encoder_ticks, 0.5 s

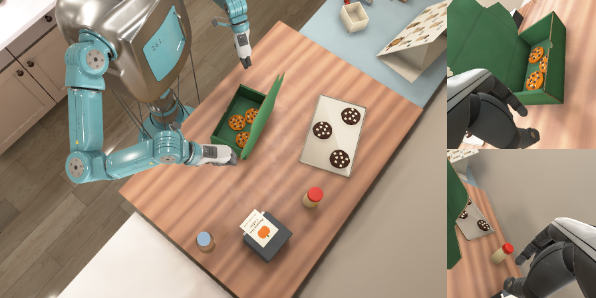R joints 36 57 -18 114 65 -68 7, 495 -288 1206, 21 10 -97, 86 45 23, 12, tips 15 28 124, 15 66 125, 6 44 74. L joints 1 32 -18 135 34 -79 -11, 341 168 1029, 10 7 -99, -67 74 -2, 12, tips 15 -28 125, 15 -66 125, 7 -44 74. Torso joints 474. Base. Camera 674 -604 2250, -18 31 -93, 89 46 -2
2457,2697,1840,3351,2790,1272,2123,12,15,28,124,15,66,125,6,44,74,2055,2408,1842,3581,2432,1144,1920,12,15,-28,125,15,-66,125,7,-44,74,474,0,0,2048

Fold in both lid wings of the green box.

2550,2647,1756,3257,2927,1213,1789,13,15,27,124,15,67,125,6,44,74,2145,2427,1820,3527,2537,1120,1840,13,15,-28,125,15,-66,125,6,-44,74,474,0,0,2048
